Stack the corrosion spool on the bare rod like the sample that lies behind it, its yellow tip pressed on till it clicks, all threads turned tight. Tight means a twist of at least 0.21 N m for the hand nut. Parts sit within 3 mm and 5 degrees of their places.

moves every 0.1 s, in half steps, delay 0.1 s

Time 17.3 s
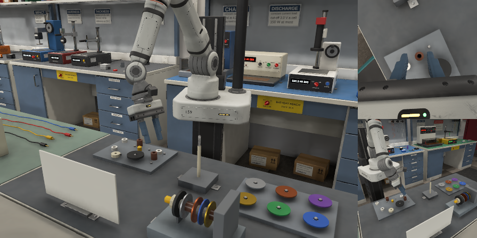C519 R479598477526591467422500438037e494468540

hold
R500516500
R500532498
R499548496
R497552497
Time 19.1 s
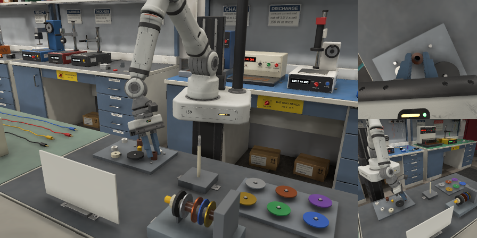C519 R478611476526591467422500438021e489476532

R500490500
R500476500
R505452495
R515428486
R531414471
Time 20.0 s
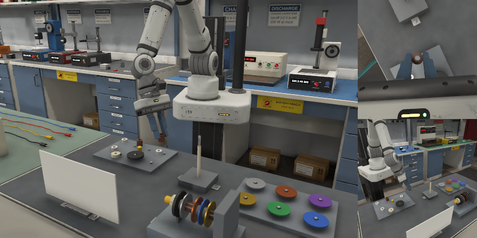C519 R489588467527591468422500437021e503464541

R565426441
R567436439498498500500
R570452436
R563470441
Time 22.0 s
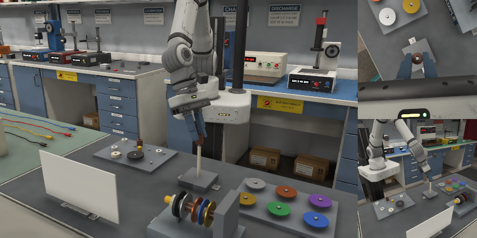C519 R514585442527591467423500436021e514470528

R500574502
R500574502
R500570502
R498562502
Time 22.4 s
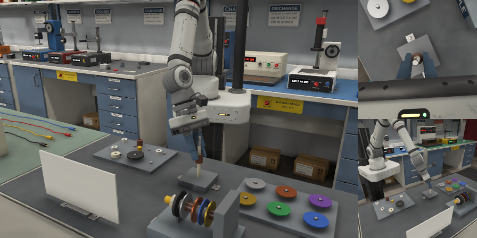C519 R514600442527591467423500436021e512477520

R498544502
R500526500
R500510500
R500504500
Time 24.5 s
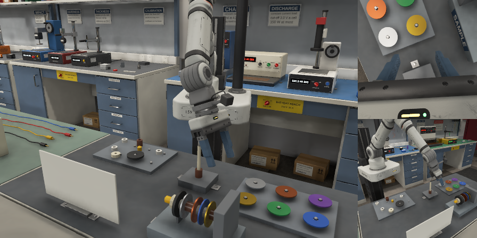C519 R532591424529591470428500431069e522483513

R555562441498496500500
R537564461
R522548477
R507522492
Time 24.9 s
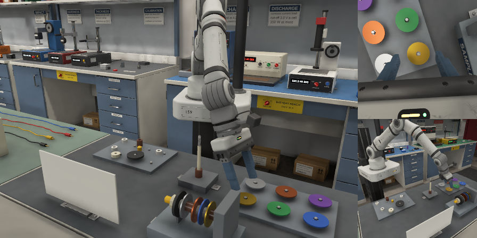C519 R542602413530591471430500429069e526494504

R502508500
hold
hold
R497514503
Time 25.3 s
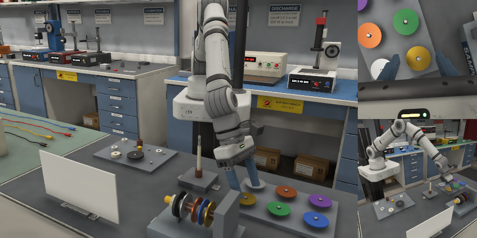C519 R543604412530591470430500429069e527495504

R495528503
R497536503
R498530500
R500518500
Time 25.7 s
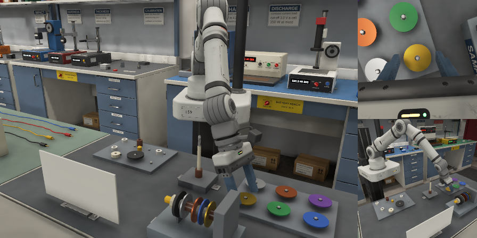C519 R542610413530591470430500429069e526498502

hold
hold
hold
R500500502500500500479
hold
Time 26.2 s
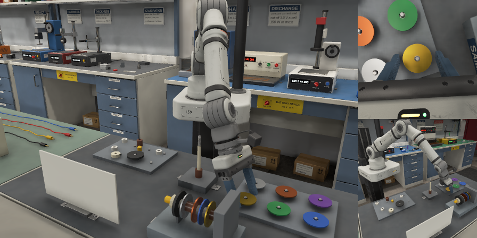C519 R542611413530591470430500429069e526499502

hold
R500498500
hold
hold
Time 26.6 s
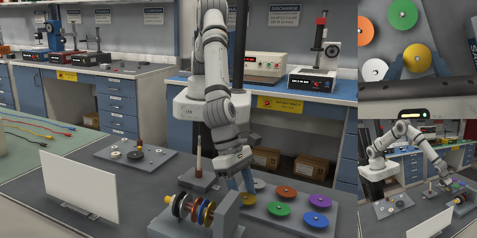C519 R542611413530591470430500429053e526499502

R500492500
R500478500
R495454505
R488430513
R477418525500504500500
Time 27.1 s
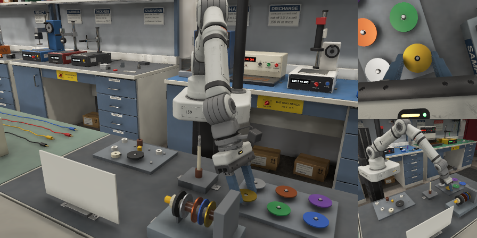C519 R542605413530591470430500429053e526493505

R463418539500506500500
R452424551502508500500
R447426557502508500500
R443430559500508500500
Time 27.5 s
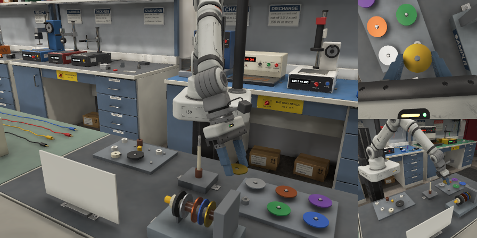C519 R534589422529591469427500432053e522480516

R442436564500508500500
R439448566500506500500
R435468569502504500500
R442486562502502500500
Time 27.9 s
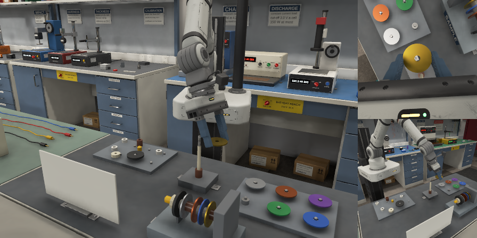C519 R522577434527590467423500436053e517469529

R458498544
R477502525
hold
hold
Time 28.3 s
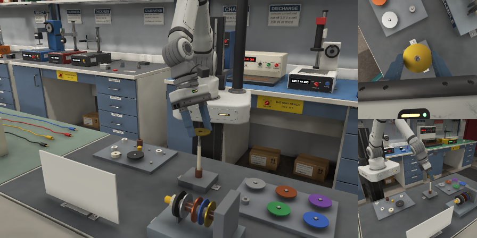C519 R514577443527591468423500436053e515466533

R500500500
hold
hold
R500508500
R500518500
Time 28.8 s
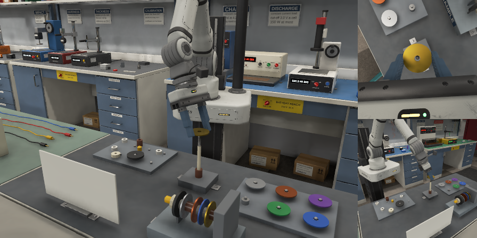C519 R514577443527591468423500436053e515467532

R500528500
R500532500
R500548500
R500564500
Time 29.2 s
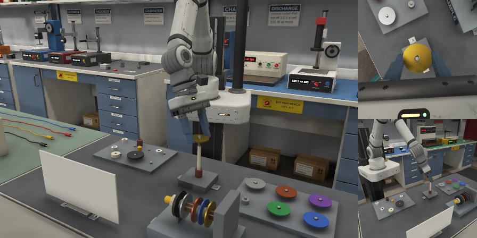C519 R514585443527591468423500436053e514469529

R500574500
R500574500
R500568502
R500560502
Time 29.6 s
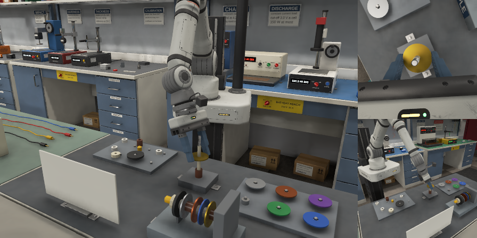C519 R514600442527591468423501436053e512476521

R498544502
R500526502
R500512500
hold
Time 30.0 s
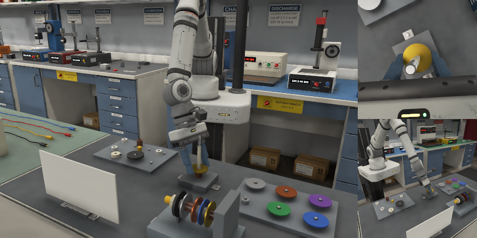C519 R514606442527591468423500436053e511480518

hold
R500500500500502500511
hold
hold
R500500500
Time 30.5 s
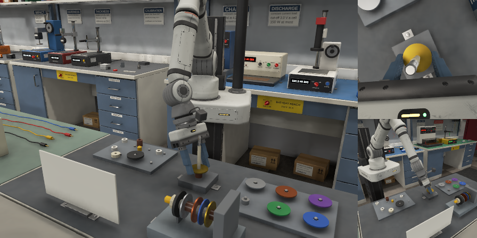C519 R514606442527591467422500437062e511480518

hold
hold
R497494505
R490484512
R479464525
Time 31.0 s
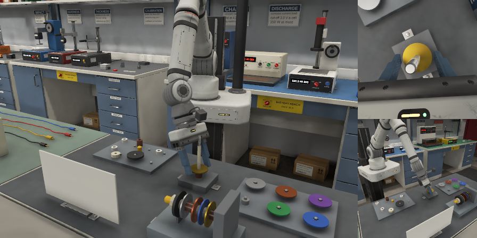C519 R513605443527591467423500437064e511479519

R464444541
R446444555500502500500
R432460562500508500500
R419484562500514500500
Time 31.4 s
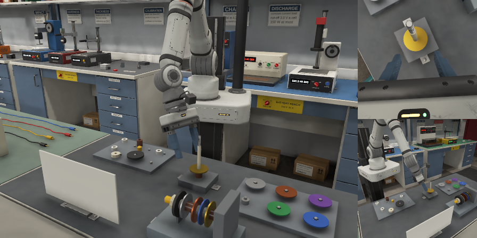C519 R503595453526591466421500439064e507471529

R413502560500516500500
R409514561500518500500
R408516559502518500500
R408516559502518502500
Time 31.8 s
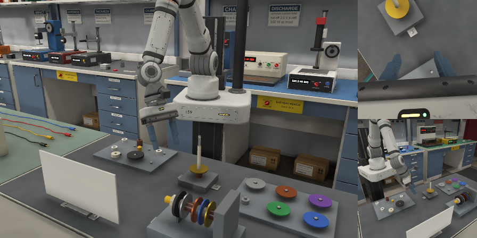C519 R485597465522590463414500449064e498469535

R410516558500518502500
R410516558500518502500
R411516560500518500500
R408516559500518500500
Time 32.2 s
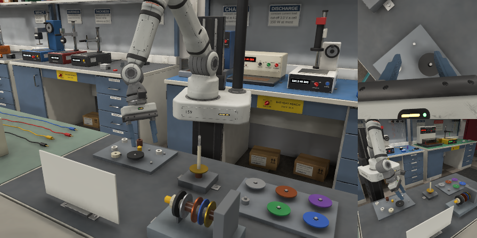C519 R466600477517591461408500460064e489470541

R408516559500516500500
R410516558502512500500
R414516557502510502500
R426514547500508502500
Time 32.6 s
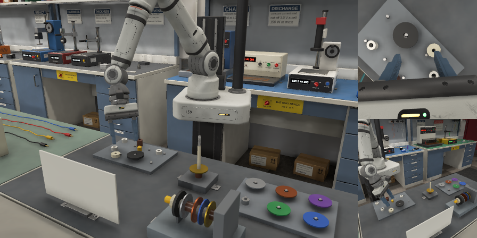C519 R448603489514591460405501469064e479472546

R448510534
R469506519500502500500
hold
hold
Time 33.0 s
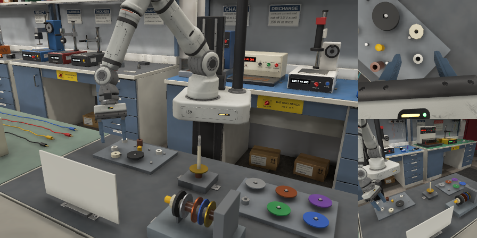C519 R440605494513591459404500471064e474474549

hold
hold
R500514502500500500471
R503530503
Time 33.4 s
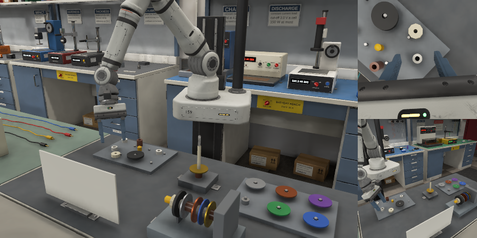C519 R441605494512591460404500471064e474474548

R503538503
R502530502
R500518500
hold
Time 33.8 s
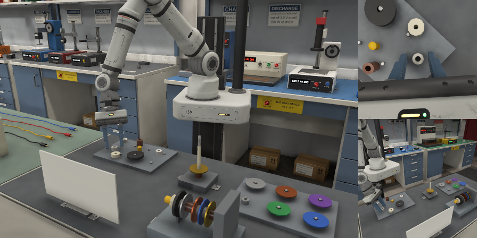C519 R441612495513591460404500471035e471478546

hold
hold
R500500500500500500481
hold
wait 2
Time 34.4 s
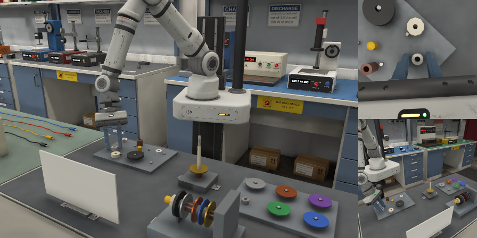C519 R441612494513591460404500471023e471478546

hold
hold
R500490500
R502472500
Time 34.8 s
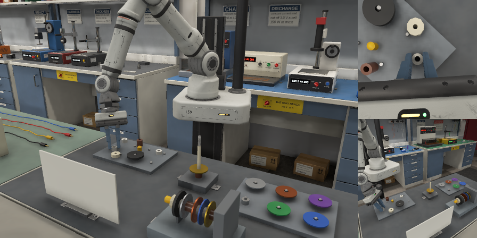C519 R441612494513591460404500471020e471478546

R511450494
R529430482500496500500
R552428464500492500500
R573442447500488500500
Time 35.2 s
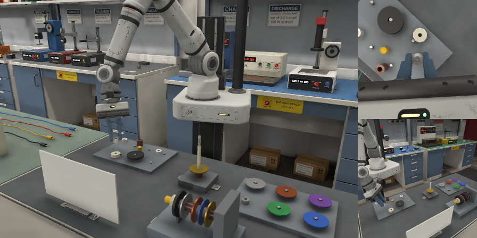C519 R446599491513591460405500468020e480470549

R587456438500486500500
R590462433500484500500
R590462435500484500500
R590462435500486498500
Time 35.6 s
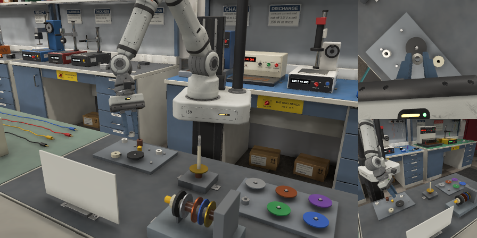C519 R464591478517591462409500459020e492466545

R590462435500486498500
R592460435500484498500
R590462435500484500500
R590460433498486500500
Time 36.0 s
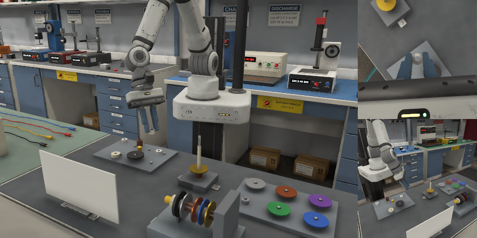C519 R483583465521591464414500449020e502463542

R590462435498486498500
R592462435500486498500
R590468435500486498500
R590476433500486500500
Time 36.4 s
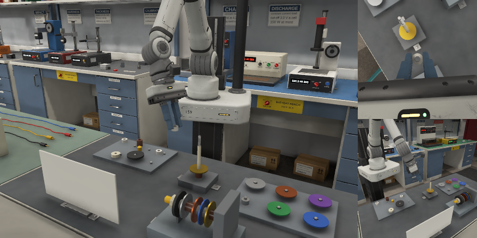C519 R501576451525591466419500441020e510463539

R580488442500488500500
R559496459
R534502476498496498500
hold
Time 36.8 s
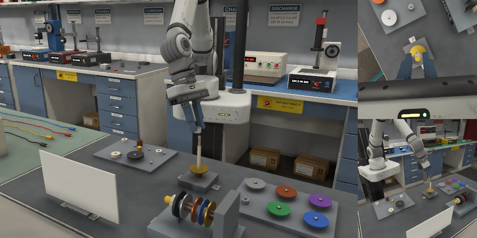C519 R514575442527591468423500437020e515466534

R503500497
hold
hold
R498508500
R498516502
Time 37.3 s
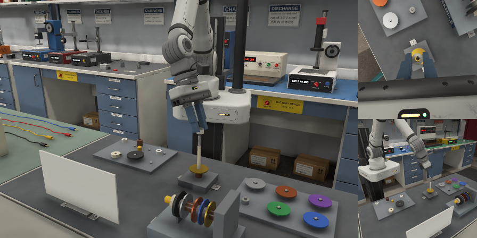C519 R514575442527591467423500436020e515466533

R498526502
R500534502
R500550500
R500562500
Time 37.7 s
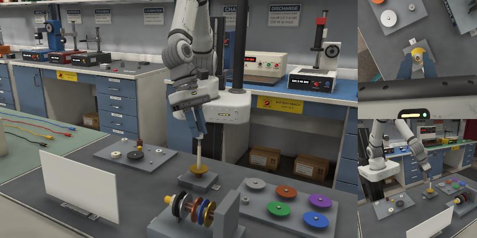C519 R514581442527591467423500436020e514468530

R500572500
R500572500
R500566502
R500558502
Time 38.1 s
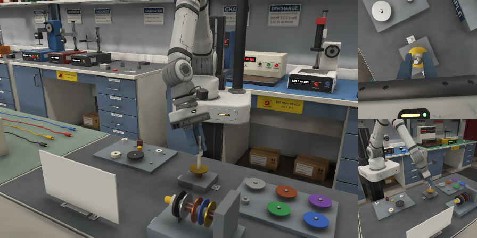C519 R514595442527591467423500436020e512475523

R500542502
R500526500
R500510500
hold
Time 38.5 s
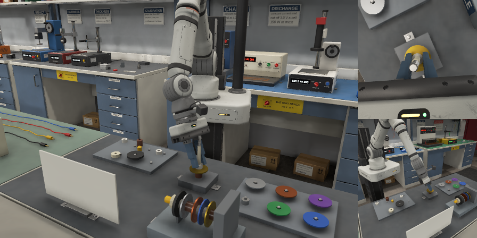C519 R514603442527591467423500436020e512478519

hold
R500500500500500500540
R500498500500500500540
R500498500500500500540
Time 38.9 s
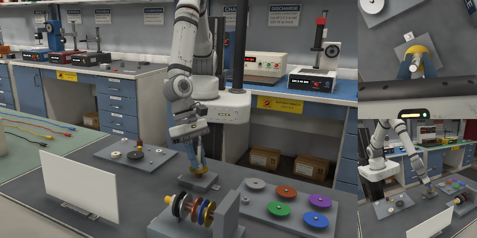C519 R514603442527590467423500436025e512478519

R498496502500500500540
R492488510500500500535
R489476517
R502462508500498500500
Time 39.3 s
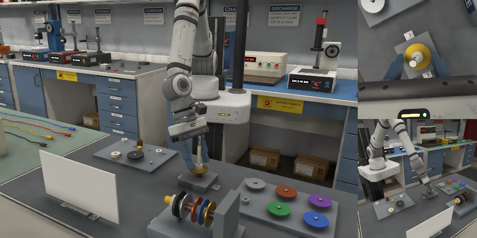C519 R513600444527590467423500436061e511476521

R523454491500496500500
R553464462500494502500
R577480440500492500500
R591492427500492500500
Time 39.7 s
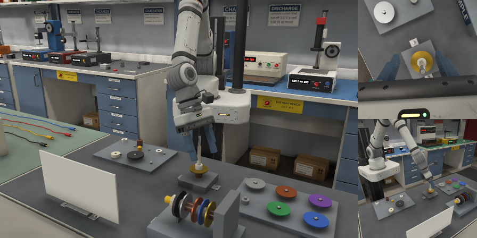C519 R522593438528591468426500433069e517475522

R590494425500492500500
R590490425500492500500
R588490426500492500500
R590492425500490498500
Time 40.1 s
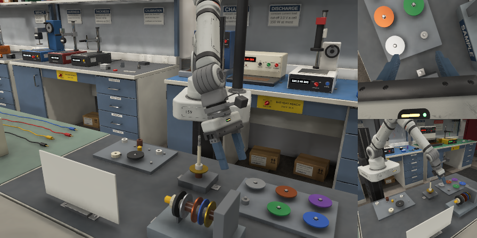C519 R540592423529591471429500429069e525482514

R591492427500490498500
R590492425498492500500
R588494426498492500500
R587508428498492500500
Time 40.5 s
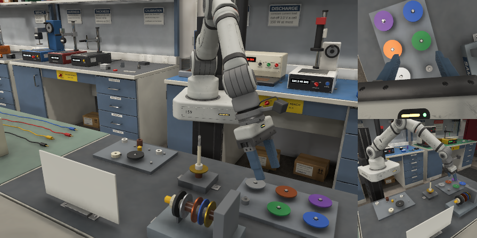C519 R559590408531591473434500425069e534493505

R583524431500494498500
R577548438500496498500
R566562447
R547558461498498500500
